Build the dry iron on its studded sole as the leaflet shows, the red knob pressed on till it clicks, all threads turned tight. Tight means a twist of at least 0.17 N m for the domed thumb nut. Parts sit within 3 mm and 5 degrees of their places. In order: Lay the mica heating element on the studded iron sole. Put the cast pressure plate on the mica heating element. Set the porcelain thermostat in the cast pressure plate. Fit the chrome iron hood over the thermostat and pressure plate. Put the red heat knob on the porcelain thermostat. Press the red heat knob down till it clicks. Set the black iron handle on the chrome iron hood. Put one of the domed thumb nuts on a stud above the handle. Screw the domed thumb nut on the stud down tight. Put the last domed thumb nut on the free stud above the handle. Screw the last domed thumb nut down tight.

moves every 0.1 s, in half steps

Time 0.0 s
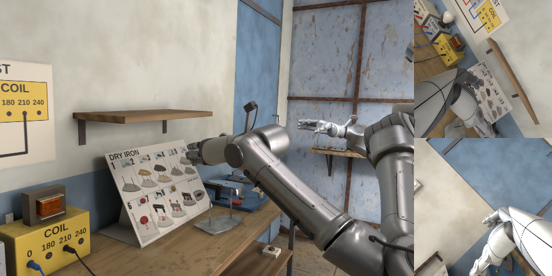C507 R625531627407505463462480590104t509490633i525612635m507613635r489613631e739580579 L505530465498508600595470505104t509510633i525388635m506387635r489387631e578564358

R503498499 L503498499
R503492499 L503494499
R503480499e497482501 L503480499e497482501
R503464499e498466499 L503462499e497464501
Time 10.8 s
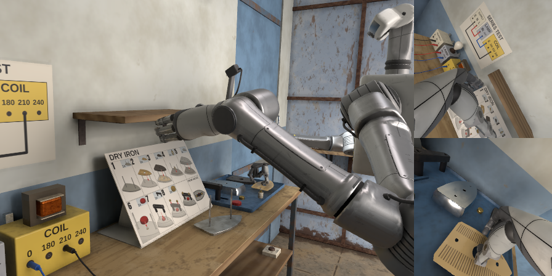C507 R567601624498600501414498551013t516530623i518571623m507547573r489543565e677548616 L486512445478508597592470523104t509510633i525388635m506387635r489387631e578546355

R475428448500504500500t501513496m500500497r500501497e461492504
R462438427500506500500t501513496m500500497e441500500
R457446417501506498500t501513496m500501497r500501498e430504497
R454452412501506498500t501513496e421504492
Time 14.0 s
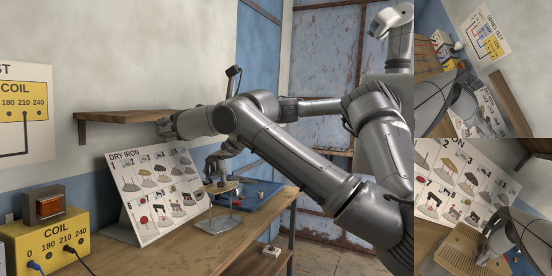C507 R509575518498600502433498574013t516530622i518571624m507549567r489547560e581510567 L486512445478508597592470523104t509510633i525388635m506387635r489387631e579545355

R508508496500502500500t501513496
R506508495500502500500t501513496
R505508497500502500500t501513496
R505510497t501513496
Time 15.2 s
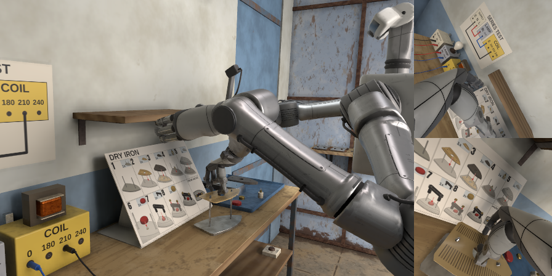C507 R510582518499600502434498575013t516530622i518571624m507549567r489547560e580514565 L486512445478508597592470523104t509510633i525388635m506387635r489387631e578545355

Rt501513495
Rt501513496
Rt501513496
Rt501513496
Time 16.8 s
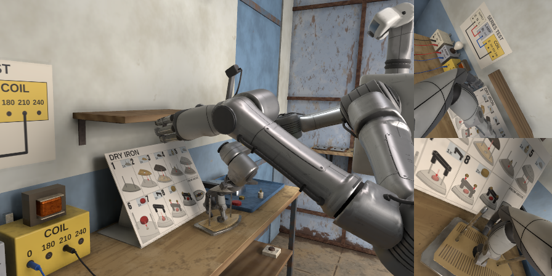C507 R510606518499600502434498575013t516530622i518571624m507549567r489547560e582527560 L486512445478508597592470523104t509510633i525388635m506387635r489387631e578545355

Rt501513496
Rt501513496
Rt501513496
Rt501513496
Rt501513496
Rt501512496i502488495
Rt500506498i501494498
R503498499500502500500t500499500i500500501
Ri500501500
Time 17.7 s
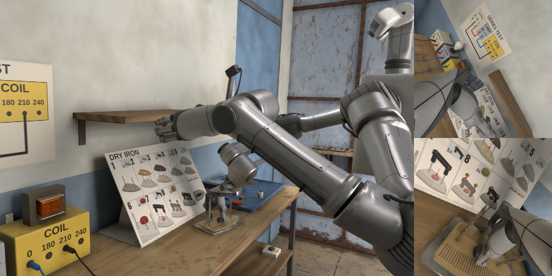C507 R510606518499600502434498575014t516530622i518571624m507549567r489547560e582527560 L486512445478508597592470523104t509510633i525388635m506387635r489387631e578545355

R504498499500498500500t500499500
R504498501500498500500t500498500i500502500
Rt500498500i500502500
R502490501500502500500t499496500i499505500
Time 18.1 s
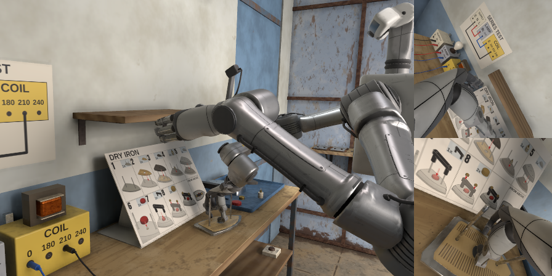C507 R510606518499600502434498575016t516528622i518573624m507549567r489547560e582527560 L486512445478508597592470523104t509510633i525388635m506387635r489387631e578545355

R502476501
R502456501m500499505r500498504
R502438501m500498508r500497507
R504426501m500499509r500497507
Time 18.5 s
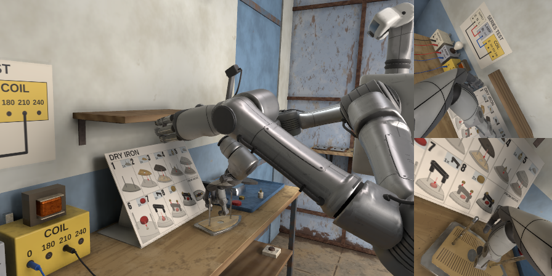C507 R510598518499600502435498576021t515525622i517577624m507547572r489545564e581522562 L486512445478508597592470523104t509510633i525388635m506387635r489387631e578545355

R503418499i500499500m500500507r500499506
R503418499500498500500r500500504e489436507
R502422501m500500503r500500503e492438506
R502436501
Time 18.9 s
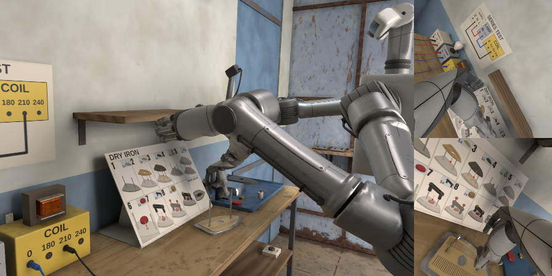C507 R510582517498600502434497575020t515525622i517576624m507547579r489544570e580510565 L486512445478508597592470523104t509510633i525388635m506387635r489387631e578545355

R502452501
R504474501
hold
hold
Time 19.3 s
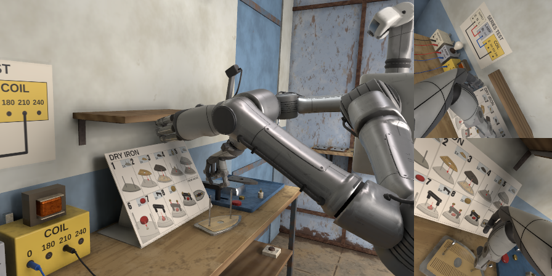C507 R510575518499600502434498575020t515525622i517576624m507547580r489544571e580506566 L486512445478508597592470523104t509510633i525388635m506387635r489387631e579545355

R503498499
Rt500499501i500502502
Rt498493507i499511508
Rt496480511i499524511
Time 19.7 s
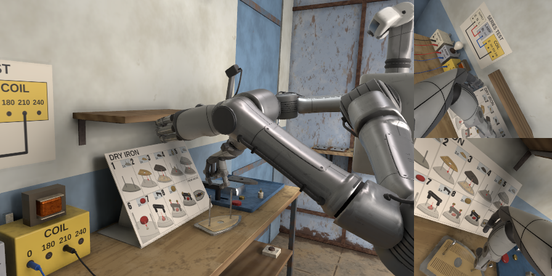C507 R510575517499600502434498575029t514520627i516584630m507547580r489544571e579506565 L486512445478508597592470523104t509510633i525388635m506387635r489387631e579545355

Rt495473509i500526508
Rt496474503i501520502
Ri500512499
Rt499492499i500506499
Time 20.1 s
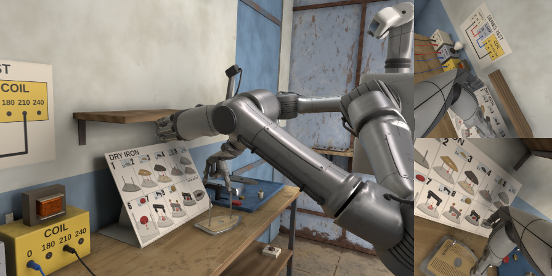C507 R510575517499600502434498575071t509492633i516611634m507547580r489544571e579506565 L486512445478508597592470523104t509510633i525388635m506387635r489387631e579545355

hold
hold
R504496501t500502500
R505482506t501506501i500496501
R507468513501504504500t501509501i500493501
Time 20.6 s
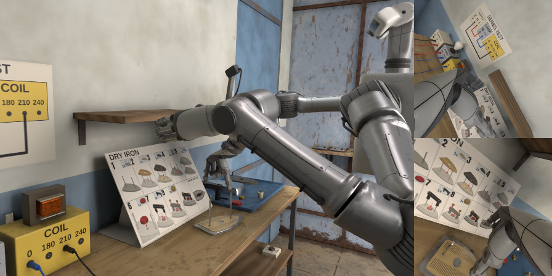C507 R510573518499600502434498575068t509494634i516609635m507547580r489544571e580505566 L486512445478508597592470523104t509510633i525388635m506387635r489387631e579545355

R515470538503512511500t502510501i500491501
R523478566503518518500t502511500i500491500
R530488585501522523500t502510500i500490500
R530496591502524526500t502509500i500490500e533508563
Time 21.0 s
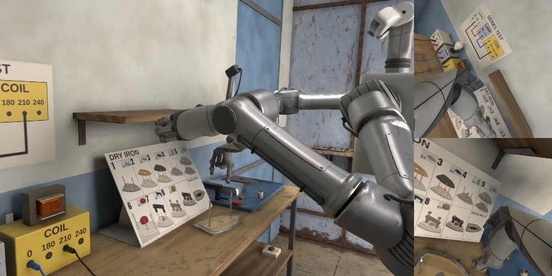C507 R514569532485599504446488583048t511507634i516596636m507547580r489544571e584501576 L486512445478508597592470523104t509510633i525388635m506387635r489387631e579545355

R532500592502526526500t502509500i500490500e532492558
R532502592500526525500t502510500i500489500e532482552
R531498596498528525500t502509500i500489500e537488556
R533502601498528525500t500499500i500498500e538486552
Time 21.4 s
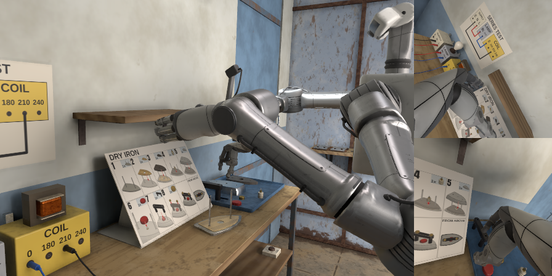C507 R520570552468594509466480592030t513518634i516583636m507547580r489544571e592500589 L486512445478508597592470523104t509510633i525388635m506387635r489387631e579545355

R534504605498528520500t500513498i501485498m500500499r500500499e537480549
R531504606496528518500t500497500i500498500m500500501r500500501e541486549
R531508606496530513500t500499500i500498500m500500501r500500501e543504549
R534508605497530510500t500499501e546512548
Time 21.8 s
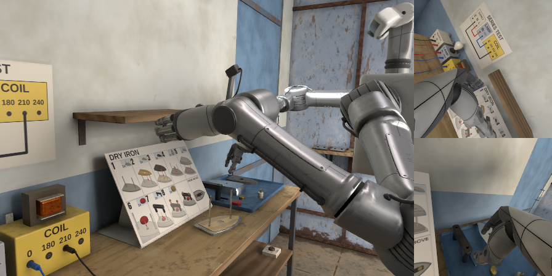C507 R526571575458590514489480597028t513518634i517579635m507547581r489544572e601497600 L486512445478508597592470523104t509510633i525388635m506387635r489387631e579545355

R531510606496530505500t501516498i501484497m500500498r500500499
R529510606496530501500t503536489i504466488m500500496r500500497
R529512606494528498500t500499500i499503500m500501500r500500499
R529514606491528495500m500500502r500500501
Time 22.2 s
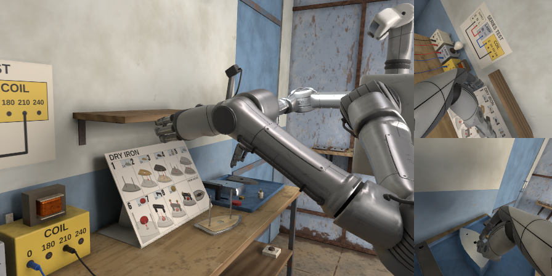C507 R532574598462590518509484598005t516535632i517565632m507547579r489544570e611499609 L486512445478508597592470523104t509510633i525388635m506387635r489387631e578546355

R528516605488528490500
R528518605485528487500
R525520600484526484500
R524520596483526482500
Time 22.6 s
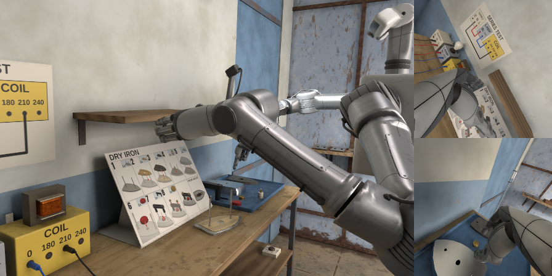C507 R537579620475596515528493596024t514523634i516578635m507547581r489544571e619501614 L486512445478508597592470523104t509510633i525388635m506387635r489387631e578546355

R522520591481524479500
R520520588481524479500
R521524586484524478500
R522532583486522479500
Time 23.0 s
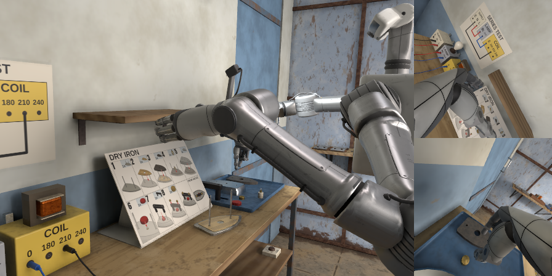C507 R542584638493600504544500590024t514523634i516578635m507547581r489544571e618505613 L486512445478508597592470523104t509510633i525388635m506387635r489387631e579546355

R517550566488518484500
R513564546493512487500
R507560523
R504542508
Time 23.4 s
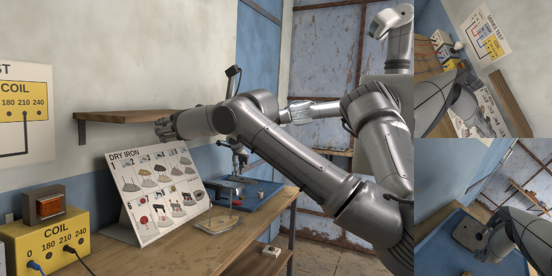C507 R544597646501600499551500586024t514523634i516578635m507547581r489544571e611514607 L486512445478508597592470523104t509510633i525388635m506387635r489387631e579546355

R504520501
R503506499
hold
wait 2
R503508497500502500500
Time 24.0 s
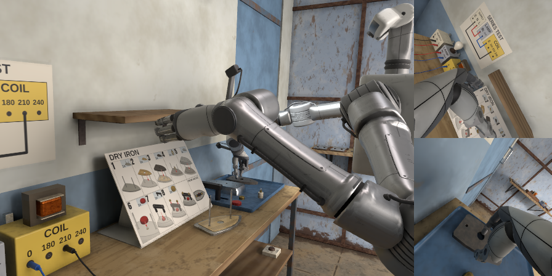C507 R544598646500600500550500586024t514523634i516578635m507547581r489544571e611515607 L486512445478508597592470523104t509510633i525388635m506387635r489387631e579546355

R505518497
R505522497
R504522499
R503518499
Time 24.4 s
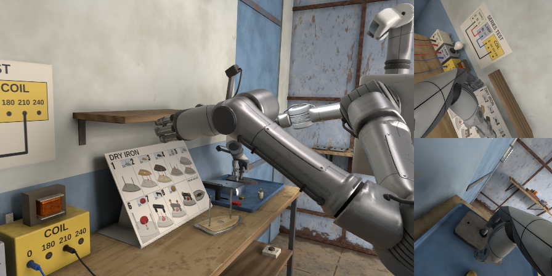C507 R545603646500600500551500586024t514523634i516578635m507547581r489544571e610518605 L486512445478508597592470523104t509510633i525388635m506387635r489387631e579546355

R503512499
hold
R504500501
hold
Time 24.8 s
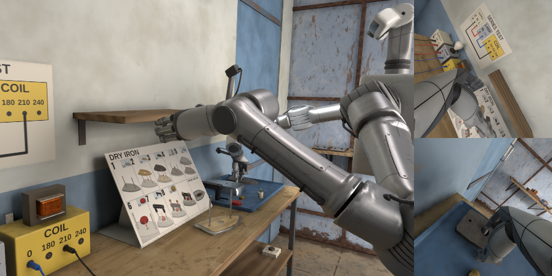C507 R544605646500600500551500586024t514523634i516578635m507547581r489544571e609519604 L486512445478508597592470523104t509510633i525388635m506387635r489387631e579546355

hold
hold
Rt500504500i500498500
Rt501505500i500497500
Rt501505500i500496500
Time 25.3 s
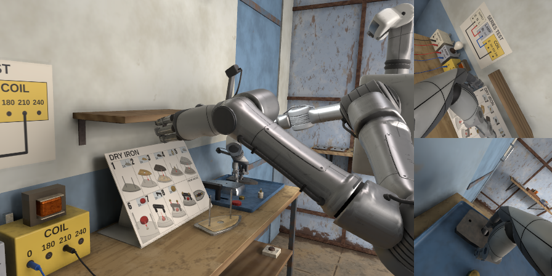C507 R544605646500600500551500586019t515526634i516576635m507547580r489544571e609519604 L486512445478508597592470523104t509510633i525388635m506387635r489387631e579546355

Rt501504500
Rt500499500i500497500
Ri500497500
Ri500496500
Ri500501500
Rt502523494i503480494m500500498r500500498
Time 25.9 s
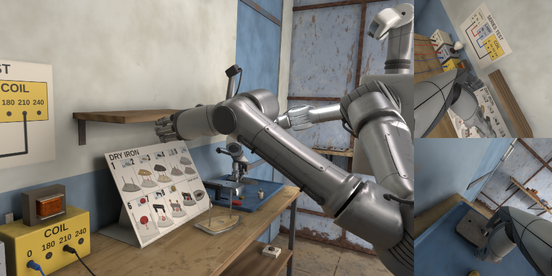C507 R545605646500600500551500586017t515526634i516573635m507547580r489544571e609519604 L486512445478508597592470523104t509510633i525388635m506387635r489387631e579546355

Rt505545481i507460480m500500496r500500497
Rt509557467i511448466r500500497
Rt508555467m500500497r500500497
R504494499t508554467i511447465m500500497r500500497
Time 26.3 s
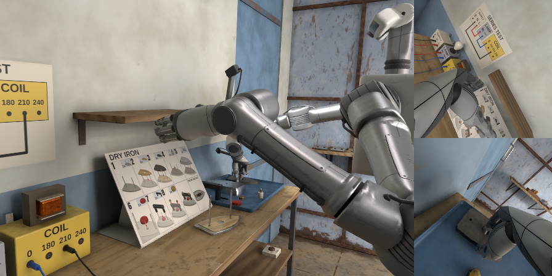C507 R544605646500600500551500586010t516535633i517576634m507547576r489544567e609519604 L486512445478508597592470523104t509510633i525388635m506387635r489387631e579546355

R506486500t507550470i511443464m500500497r500500497
R507482492t506546472i512440463m500500497r500500497
R510484480t506545472m500500497r500501497
R513488471t506544473i512439462m500500497r500501497
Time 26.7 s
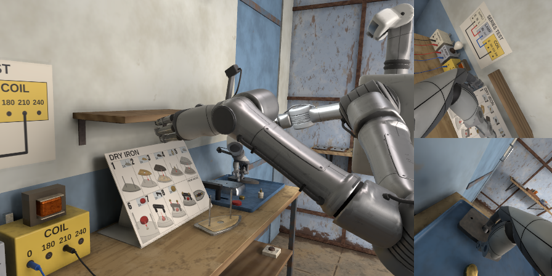C507 R545604643500600500551500586008t517540631i516581634m507547572r489544563e611518606 L486512445478508597592470523104t509510633i525388635m506387635r489387631e579546355

R515490467t505542474i512437462m500500497r500501497
R513492466t505541475m500501497r500501498
R510488468t504540475
R510492474t504540475m500501498r500502499
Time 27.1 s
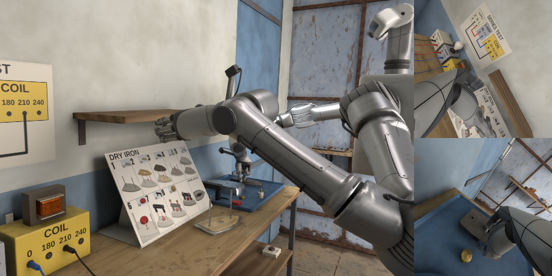C507 R547603636500600500551500586007t517542631i516582634m507548568r489546561e614517609 L486512445478508597592470523104t509510633i525388635m506387635r489387631e579546355

R507500483t504539475m500501499
R505504491t504539476i513434462
R504500495t504539476
Rt503539476
